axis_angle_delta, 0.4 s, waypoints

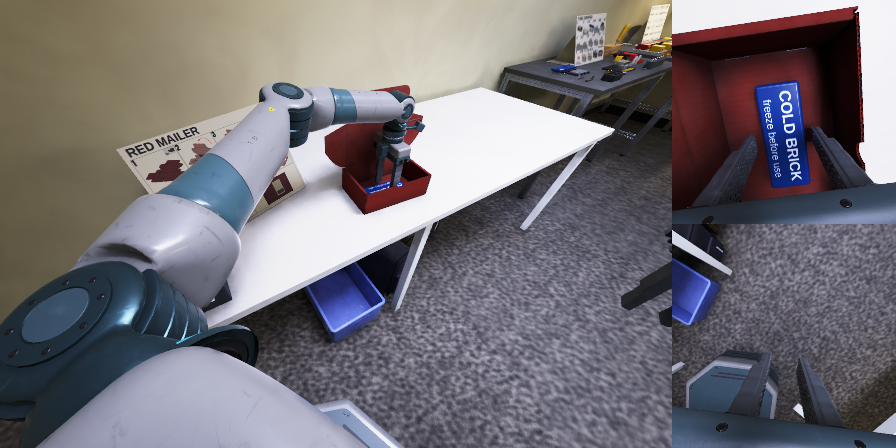R 558 -253 168, 0 0 -100, -1 -100 0, 36. L 782 317 33, 0 -1 -100, -48 -88 0, 74. Base. Head 36 45. Camera 122 48 539, 57 41 -71, 59 -81 0

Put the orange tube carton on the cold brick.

right position: -0.1 0.0 0.0
left position: -0.9 -1.1 11.2; rotation: 0.05 0.02 1.00 7.9; gripper: 7.7
base: 0.0 0.0 0.0
